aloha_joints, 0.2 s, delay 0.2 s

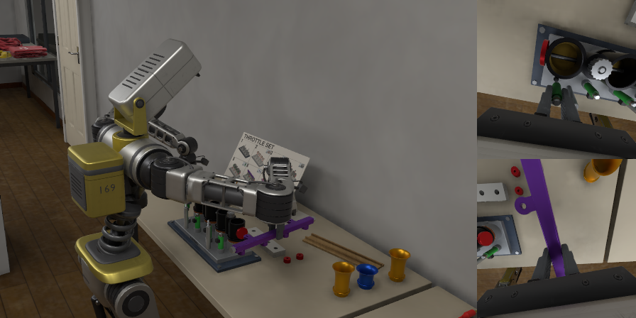R joints 89 65 -92 119 -92 87 48, 380 -261 193, 0 0 -100, 11 -99 0, 21. L joints 94 61 -115 123 -99 72 59, 350 241 122, -1 -1 -100, -5 -100 1, 17. Torso joints 467. Base. Camera -533 -1413 931, 53 79 -33, 83 -55 2
[1.648, 1.071, -1.999, 2.141, -1.724, 1.249, 1.033, 0.16, 1.546, 1.131, -1.610, 2.076, -1.611, 1.519, 0.831, 0.19, 0.467, 0.000, 0.000, 0.000]

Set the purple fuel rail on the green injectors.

[1.622, 1.052, -2.043, 2.118, -1.771, 1.194, 1.045, 0.00, 1.545, 1.131, -1.609, 2.075, -1.611, 1.519, 0.830, 0.00, 0.468, 0.000, 0.000, 0.000]
